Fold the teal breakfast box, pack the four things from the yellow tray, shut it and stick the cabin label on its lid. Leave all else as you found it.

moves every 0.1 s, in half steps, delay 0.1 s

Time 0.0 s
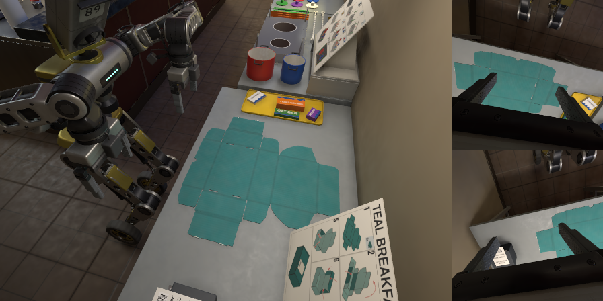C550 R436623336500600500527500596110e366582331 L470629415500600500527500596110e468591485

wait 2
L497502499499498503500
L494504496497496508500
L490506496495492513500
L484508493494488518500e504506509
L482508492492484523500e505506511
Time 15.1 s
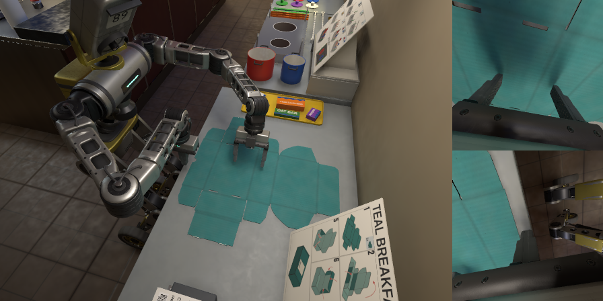C550 R463688397500600500403500526000e441632328 L521688396491594467597500474090e495633479

R500500500 L500526500
L500536500
L500538500
hold
hold
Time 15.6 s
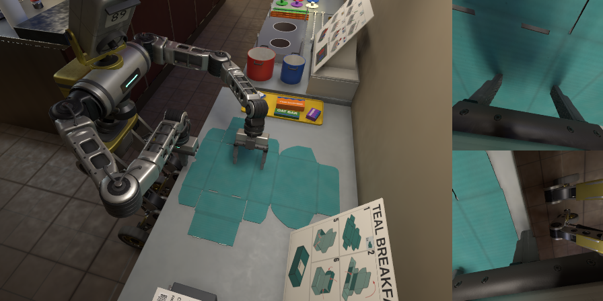C550 R463688397500600500403500526000e440632328 L521689396491594466597500474090e495634479

hold
hold
R507502497
hold
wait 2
R505512496
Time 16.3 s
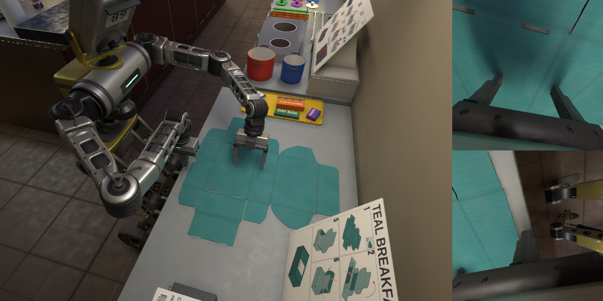C550 R463688397500600500404500526000e440632328 L521689396491594466597500474090e495634479

R510520494
R515516494
R519506494
R523504493
R523502493e503492501
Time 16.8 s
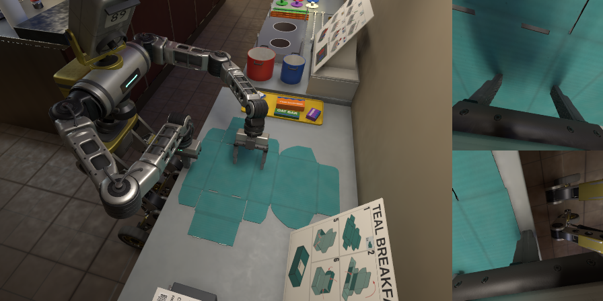C550 R465690396500600500403500526000e440634328 L521689396491594466597500474090e495634479

R519496494e502490499
R519488494500502494500e503486501
R518478497497502486500e501486497
R520472496495500476500e499486498
R524470495493500468500e500478500
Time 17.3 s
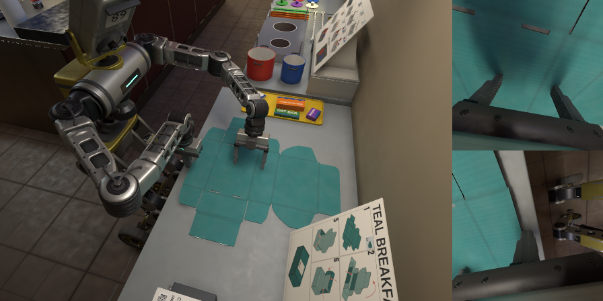C550 R466687395506600498404506526000e440631328 L522689396491594466597500474089e495634479

R528468495491502463500e502478499
R536464492493502466500
R544462491496500474500
R555468486501500482500
R563478485509502490500
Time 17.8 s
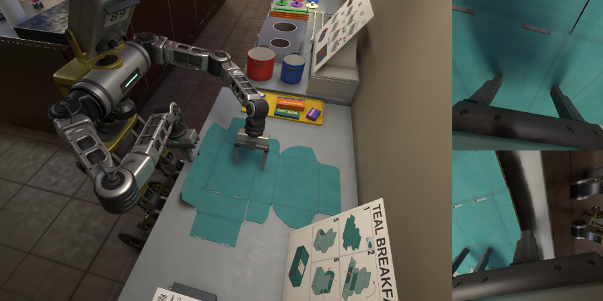C550 R471678394527596493407528524000e440626328 L522689396491594466597500474089e495633479

R564490482520502496500
R562496483528500495500
R560500482530500494500
R557502481527502493500
R551510481523502493500
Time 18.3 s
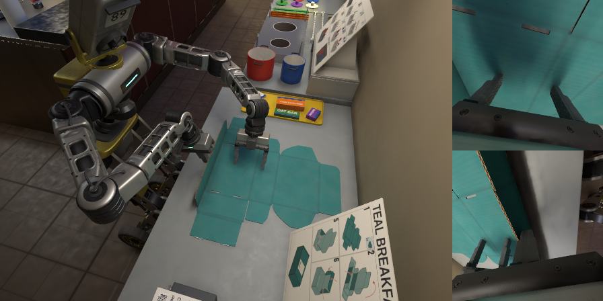C550 R486676391531594513408526530000e433627322 L522689396491594466597500474089e495633479

R547516483517502493500
R541522485511502495500
R535522486507502497500
R521516489
hold
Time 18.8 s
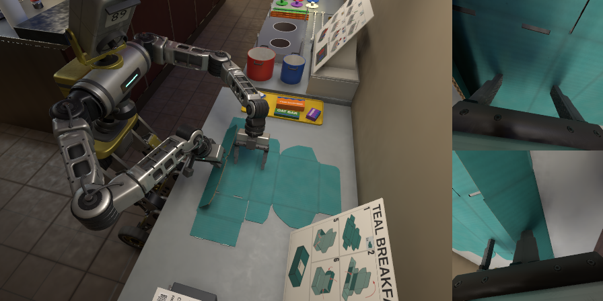C550 R495679388535590525410525534000e429632320 L522689396491594466597500474089e495633479

hold
hold
hold
R484466487499510509500
R460432477499522520500
R446430468500528522500
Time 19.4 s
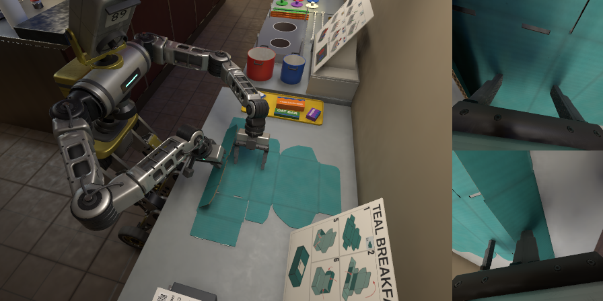C550 R492675387532592524410522539000e427629319 L522689396491594466597500474089e495633479

R439452462500530522500e466464481
R435478453500530522500e455472480
R436498448498532522500
R437506446498532522500
R437510446500530522500
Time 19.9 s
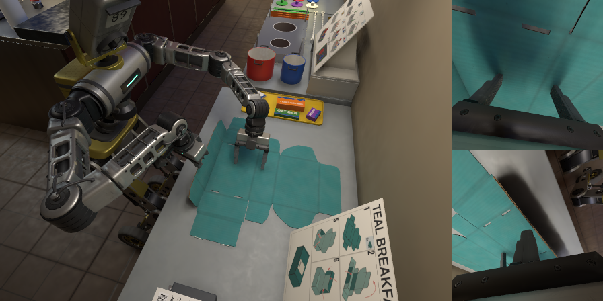C550 R477666377521596516420507560000e418623314 L522689396491594466597500474089e495634479

R439522445499528520500
R446538448499526518500
R471560460498516512500
R499574472500508504500
R532558478500510500500
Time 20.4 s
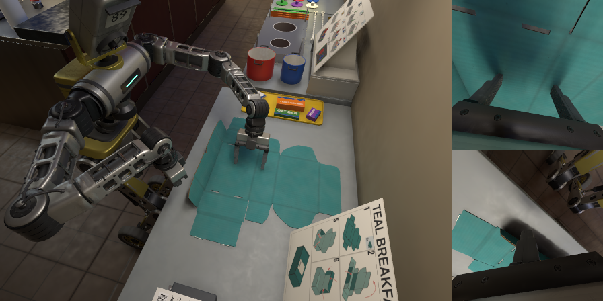C550 R463676363509599512437496577000e402626311 L522689396491594466597500474089e495634479

R561528479502516499500
R574510480502520499500
R574504485502524499500
R564506493501530502500e548496511
R554502504504534505500e549496514
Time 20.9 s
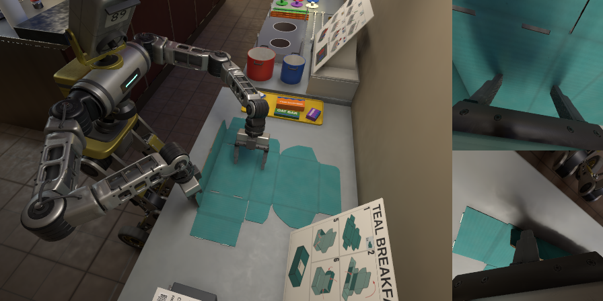C550 R477680359512599512449496586000e410628312 L522689396491594466597500474089e495634479

R545492516504536505500
R538486523506536504500
R531486533505536502500
R525490540505536502500
R516496545504536505500
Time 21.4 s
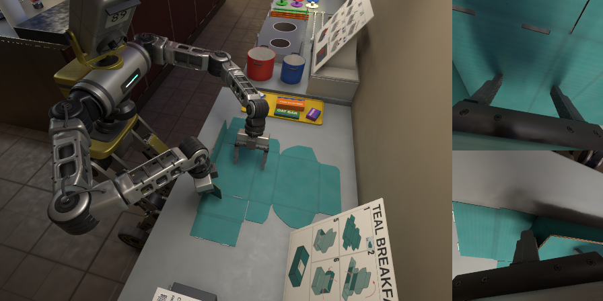C550 R487678364512599511480491598000e422627316 L522689396491594466597500474089e495634479

R509500548504536505500
R500506548506534504500
R492512544505532502500
R487516538503526503500
R483518533503518503500
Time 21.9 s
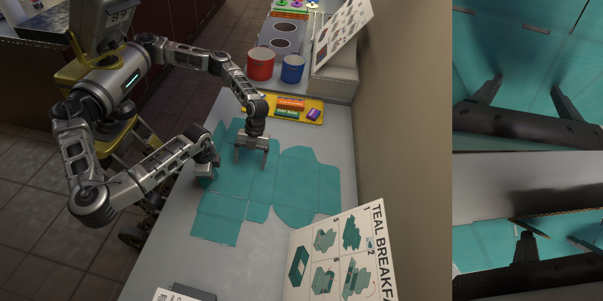C550 R488679377513599511515487598000e430629320 L522689396491594466597500474089e495634479

R483520527503514503500
R483518522502512504500
R492512512
R499500503500502500500
R509462496e501474497
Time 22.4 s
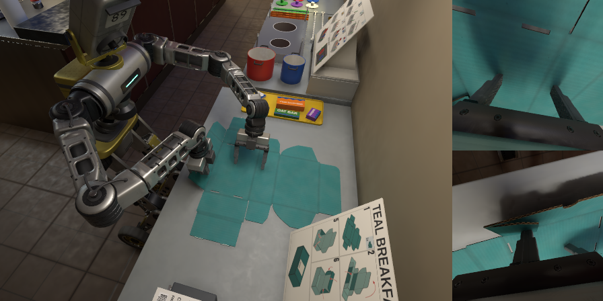C550 R484682383512599511525487596000e431630321 L522689396491594466597500474089e495634479

R520424492
R536416477
R549434456498500501500
R562462436496500500500
R570486424493500499500
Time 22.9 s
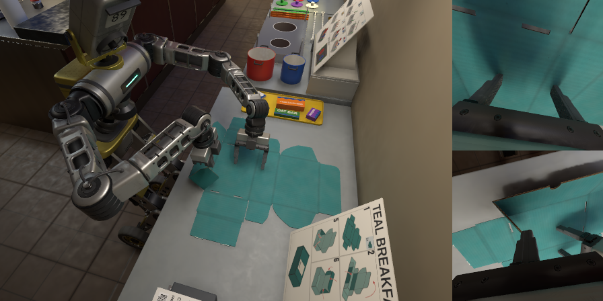C550 R490666378512599510525487596000e433623322 L522689396491594466597500474089e495634479

R571500419491500499500
R569508416491500499500
R567522416491500499500
R564534418491500499500
R560544419492500501500e524506516
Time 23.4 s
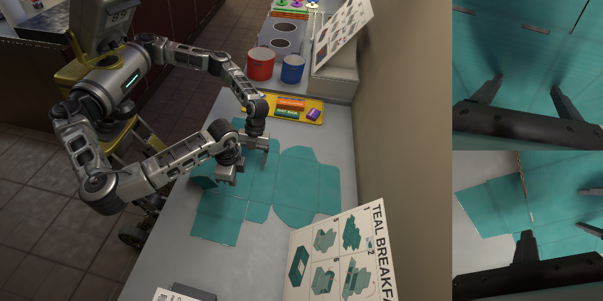C550 R508665357513599504525493597000e437622324 L522689396491594466597500474089e495634479

R556552421494500500500e525510520
R551558429494500500500e524518522
R541564442494500500500e527522524
R527568465e520524518
R514568481
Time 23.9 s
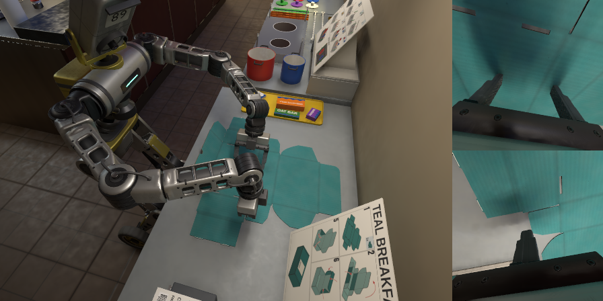C550 R521678338512599498525499597000e444626330 L522689396491594466597500474089e495633479

R508546493
R506518498
hold
R502504499
hold
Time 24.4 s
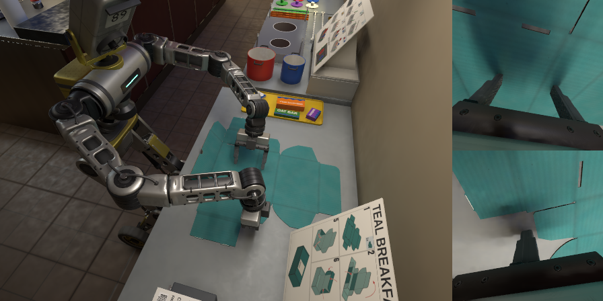C550 R523687336512599497525500597000e445629332 L522689396491594466597500474089e495634479

hold
R502504499
R500506500
hold
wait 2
R503516501
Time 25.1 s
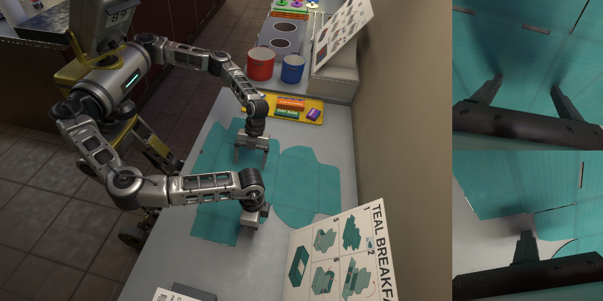C550 R523687336512599497525500597000e444630331 L522689396491594466597500474089e495634479

R504528505
R506524510
R505510513
R508508519
R508506520
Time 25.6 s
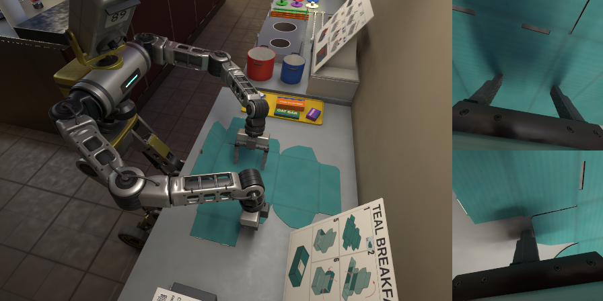C550 R523690338512599497525500597000e445631332 L522689396491594466597500474089e495634479

R506500515506500500500
R506490515514500497500
R507478517524500495500
R508474519529498492500
R511472526533498491500
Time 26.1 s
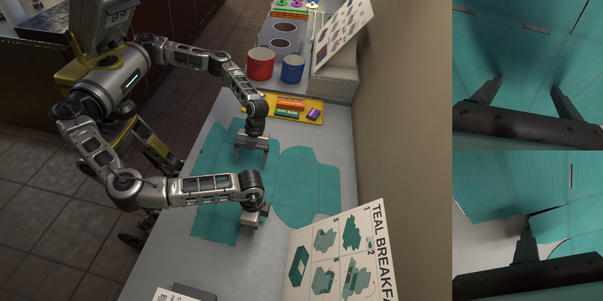C550 R523686339515598508526488596000e443631331 L522689396491594466597500474089e495634479

R513470536533498491500
R517468551526498494500
R520474565516498498500
R521486573508498499500e517492515
R518492564
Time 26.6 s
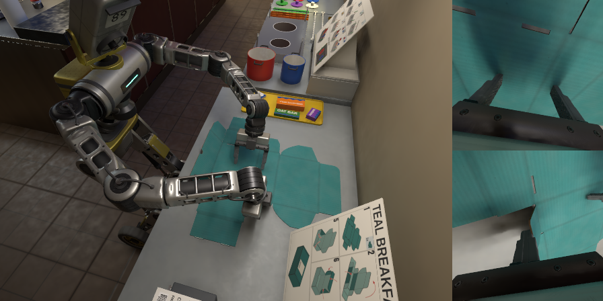C550 R527678351519595526524470592000e444630331 L522689396491594466597500474089e495634479

R517502562
R515514557 L493538499
R513524549496500502500
R513530542494500502500 L494538500
R512534534494500502500
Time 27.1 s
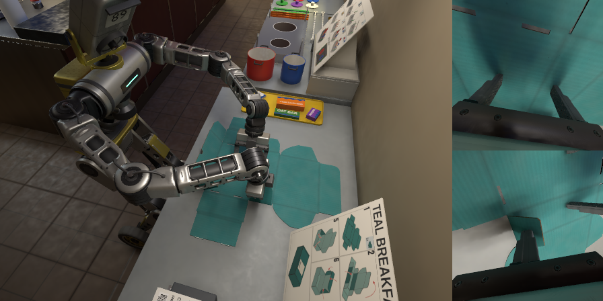C550 R530681366519595524524472593000e449631337 L522689396491594466597500474089e495633479

R510536524493500503500
R507536517491500504500
R505534513493500503500
R505522507496500502500
R502512504498500501500
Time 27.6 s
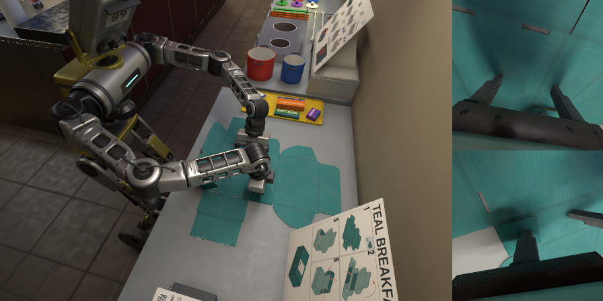C550 R531687370517597517525479595000e452633341 L522689396491594466597500474089e495634479

R490502508
R476488514
R467478515e480484472
R470470512
R471470514
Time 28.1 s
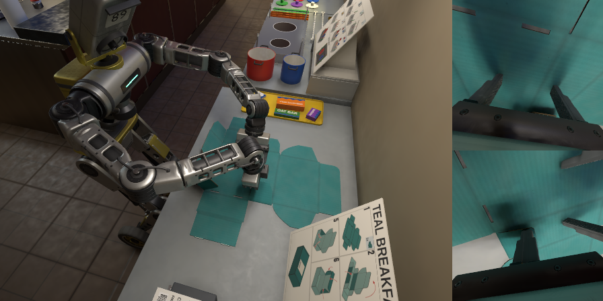C550 R526684373517597517525479595000e450632338 L522689396491594466597500474089e495634479

R472474511
R483486507
R496496502
hold
hold
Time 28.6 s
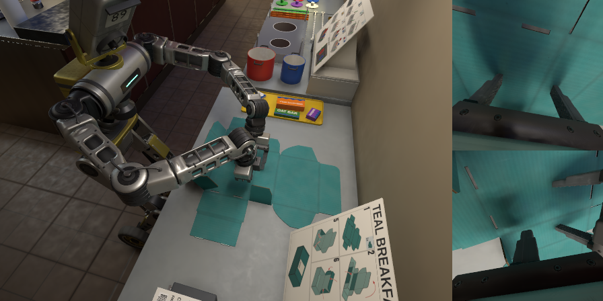C550 R521679375517597517525479595000e447629334 L522689396491594466597500474089e495634479

hold
hold
hold
hold
hold
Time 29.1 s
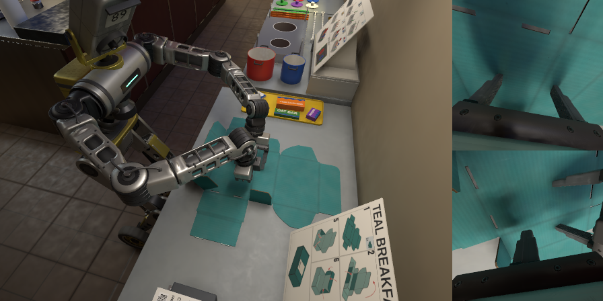C550 R521679375517597517525479595000e447629334 L522689396491594466597500474089e495634479

R483506507495500504540 L500496504504494500460
R463506515491500510540 L507458512510486503460
R454504519487500512540 L517440521510474503460
R453502522487498512530 L523448530509466501460e506462515
R454508521490498513500 L525474535510464503460e504472520
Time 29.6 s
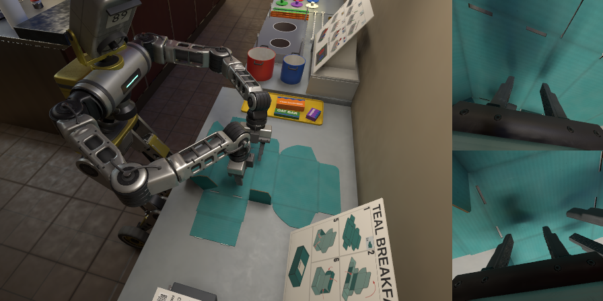C550 R512680379510599509525489596070e447628334 L525680400495596471600503491019e496627481

R456508520490498513500 L526488537510462503481e503482518
R461510516491500510500 L524494538510462503500e503484518
R469514515492500507500 L526494537508462503500
R474520511494500507500 L525496535508462503500
R480522508496498506500 L525494535510462503500
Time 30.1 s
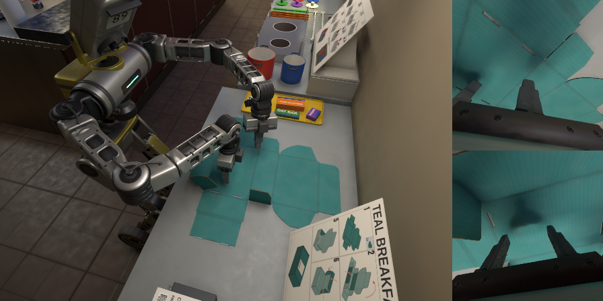C550 R502683383502600501526498597070e448628334 L531677410501598479596505527000e496623485

R487526505497500503500 L524496538510462503500
R496526502 L523498536507462501500
R500522500e501504502 L523500536507462501500
R500520500e501504502 L523500534507464501500
R500518500e501506502 L523500534505462502500
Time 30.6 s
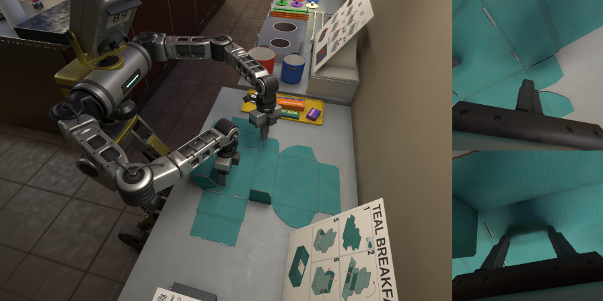C550 R501689384500600500526500597070e448630335 L538676420505599487581504559000e497621488

R500518500e501508502 L523504534504462500500
R500518500e501506502 L523506534504462500500
R500524500 L524508533504462500500
R500530500 L524510531502462499500
R500536500 L524514531501462497500
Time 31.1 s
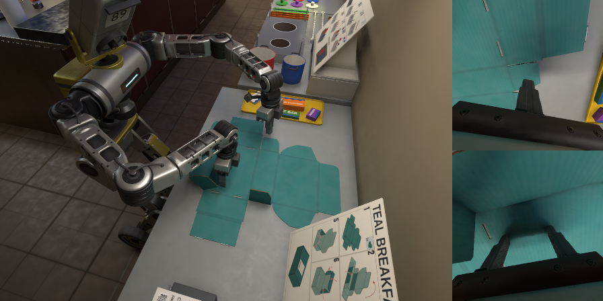C550 R501689384501600500526500597070e448631335 L543677428508599492558502582000e497621490

R500538500 L524516531502460499500
L523522530502462499500
L521540524502470499500
L516554517500478500500
L510540509500488500500
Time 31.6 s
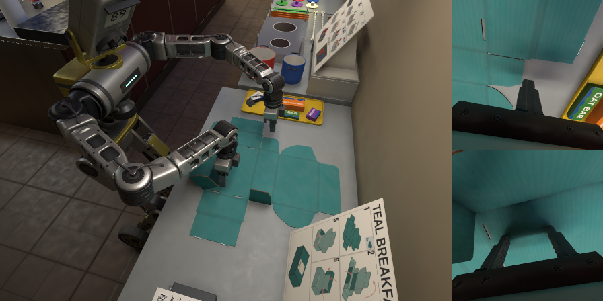C550 R501689384501600500526500597070e448631335 L548684436512599497528500596000e497623493

hold
hold
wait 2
L504504498
L507506497
hold
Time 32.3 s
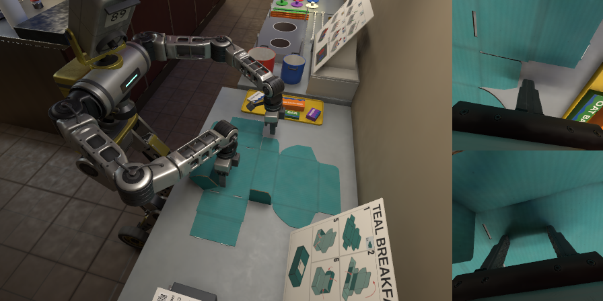C550 R501689384501600500526500597070e448631335 L548687437512599497525500597000e497625494

hold
hold
L500516496
L498528494
L496524491e501504493
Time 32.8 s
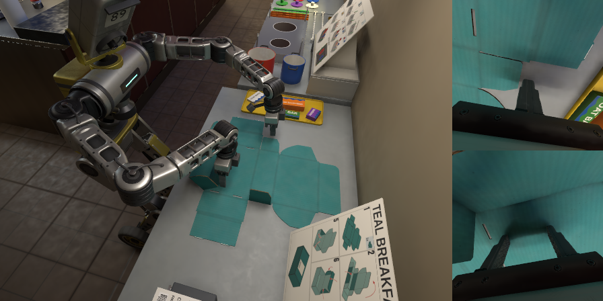C550 R501689384501600500526500597070e448631335 L548689436512599497525500597000e497626493

L498510486500498500500e502496488
L496506480
L499504481
L498496484494502502500
L498488484487502505500
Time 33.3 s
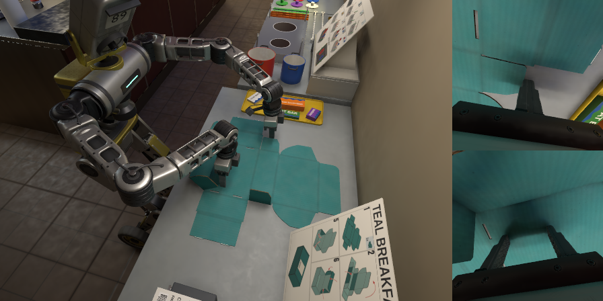C550 R501689384501600500526500597070e448631335 L548690435513599498524499597000e497626491

L497480482477502507500
L496476480469502508500
L493472473467502509500
L491468463467502509500
R500538500501498502500 L487468447475502508500
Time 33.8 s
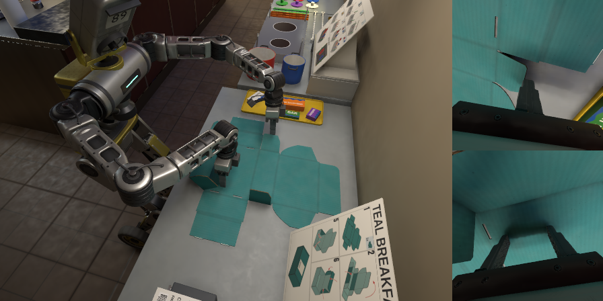C550 R501689384501600500526500597070e448631335 L547683432508597477524521595000e496627498

L484476435485502506500
R500538500 L482488430493500503500
L485492437e503488460
L486502439500500500500
L487512441
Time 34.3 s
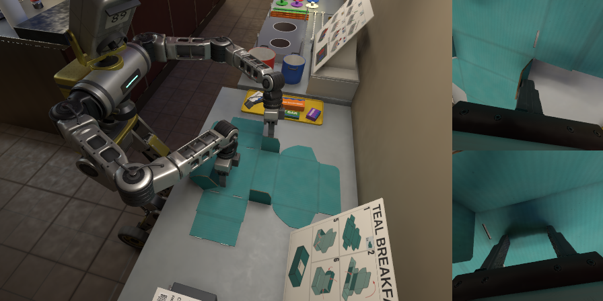C550 R501689384501600500526500597070e448631335 L542677415505595468524530592000e497625490

L487524447504500500500
L490530454506500500500
L495534466508500499500
L498536475508500499500
L499538481508500499500
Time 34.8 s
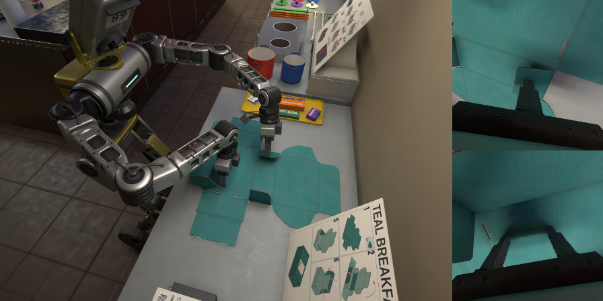C550 R501689384500600500526500597070e448631335 L539684404506596473524525594000e495628478

L500534485507500497500
L501522491506500498500
L501510497
L488500498
L474486500
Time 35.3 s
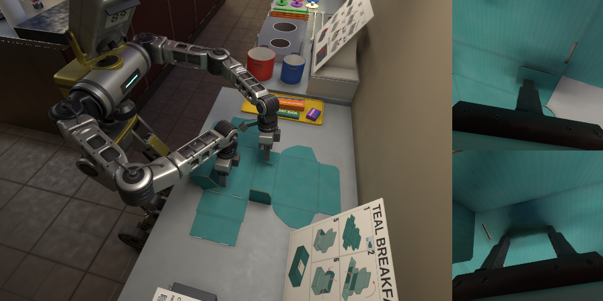C550 R501689384500600500526500597070e448631335 L538687403507597477524520595000e495628475

L466476501
L468470502
L468472502
L470474501e504476520
L483486501
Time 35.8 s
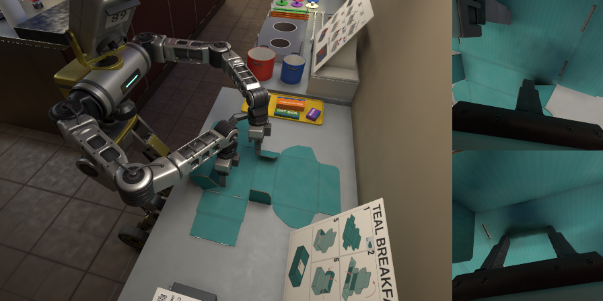C550 R501689384500600500526500597070e448631335 L528679403507597477524521595000e496624482

hold
hold
hold
L502504499
hold
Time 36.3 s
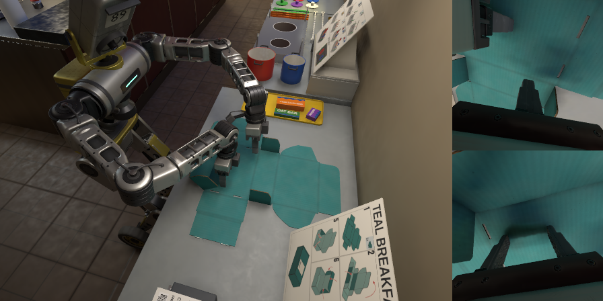C550 R501689384500600500526500597070e448631335 L528678403507597477524521595000e496623482

hold
hold
hold
L491468525506510500500
L474432554510520498500
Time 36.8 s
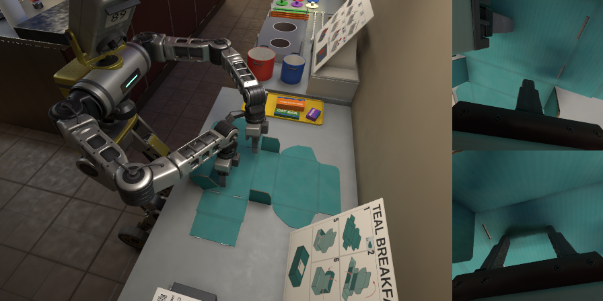C550 R501689384500600500526500597070e448631335 L527678404507597478525520595000e496623483

L458424567509526496500
L444444568509530496500
L426472567506534498500e493478578
L414496563502536499500e489492584
L408512561499536498500e486500577
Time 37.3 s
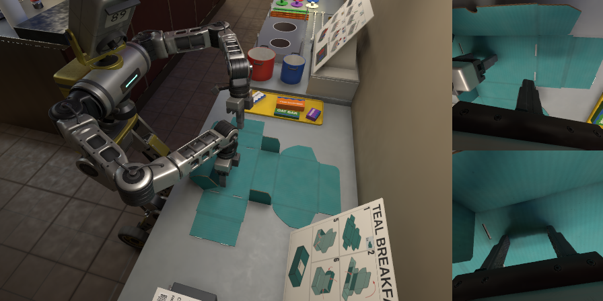C550 R501689384500600500526500597070e448631335 L509663423506598481553513584000e495614504

L406516560499536498500
L403518559498536501500
L407522558498534501500
L426540552500528500500
L453560543500522500500
